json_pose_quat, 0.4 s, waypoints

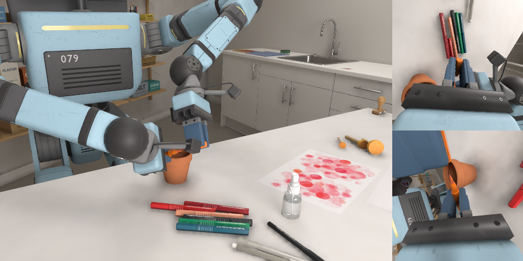R 653 2 998, -55 63 -54, 59 -16 -79, 11. L 710 64 1037, 59 -17 -79, 42 -77 48, 13. Camera 1265 -285 1301, -80 50 -34, 52 85 1
{"right": {"position": [0.653, 0.002, 0.998], "rotation": [0.469, -0.758, -0.445, 0.090], "gripper": 0.011}, "left": {"position": [0.710, 0.064, 1.037], "rotation": [0.180, 0.902, 0.286, 0.269], "gripper": 0.013}}

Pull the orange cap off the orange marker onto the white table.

{"right": {"position": [0.634, 0.032, 1.048], "rotation": [0.451, -0.702, -0.545, -0.081], "gripper": 0.000}, "left": {"position": [0.665, 0.141, 1.019], "rotation": [0.112, 0.872, 0.445, 0.168], "gripper": 0.000}}
